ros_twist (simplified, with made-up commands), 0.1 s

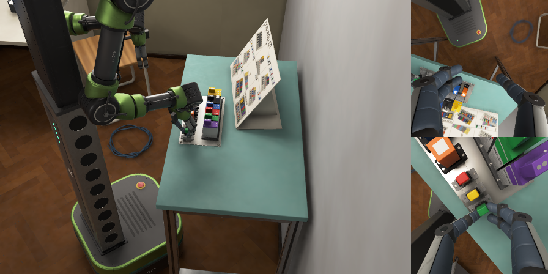R 262 -165 56, 14 -4 -99, 42 -90 9, 10, tips 0 -6 144, 12 20 147, -12 21 147. L 256 154 200, 2 -7 -100, 40 91 -5, 61, tips 0 39 146, 12 -39 147, -12 -39 147. Base. Camera -328 -1217 1303, 37 57 -73, 84 -54 1

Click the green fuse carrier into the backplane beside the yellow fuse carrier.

right_twist: {linear: {x: -0.003, y: 0.002, z: -0.027}, angular: {x: 0.00, y: 0.00, z: 0.00}}
right_gripper: {position: 0.000}
right_thumb: {thumb_x: 0.000, thumb_y: 0.000, thumb_z: 0.000}
right_index: {index_x: 0.000, index_y: 0.000, index_z: 0.000}
right_middle: {middle_x: 0.000, middle_y: 0.000, middle_z: 0.000}
left_twist: {linear: {x: -0.004, y: 0.001, z: 0.000}, angular: {x: 0.00, y: 0.00, z: 0.00}}
left_gripper: {position: 0.061}
left_thumb: {thumb_x: 0.000, thumb_y: 0.000, thumb_z: 0.000}
left_index: {index_x: 0.000, index_y: 0.000, index_z: 0.000}
left_middle: {middle_x: 0.000, middle_y: 0.000, middle_z: 0.000}
cmd_vel: {linear: {x: 0.000, y: 0.000}, angular: {z: 0.00}}
